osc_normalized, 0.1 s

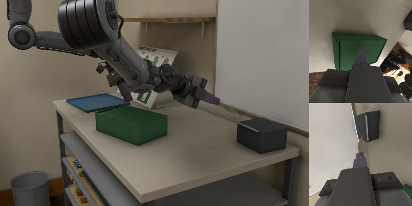R 418 -313 164, 89 -14 -43, -42 7 -90, 0. L 324 48 117, 8 -52 -85, 14 -84 52, 0. Base. Camera -342 -995 422, 59 77 -25, 79 -61 -1

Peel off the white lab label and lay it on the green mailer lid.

[-0.064, 0.119, 0.003, 0.004, 0.004, 0.038, 0.99, 0.000, 0.000, 0.000, 0.000, 0.000, 0.000, 1.00, 0.000, 0.000, 0.000]
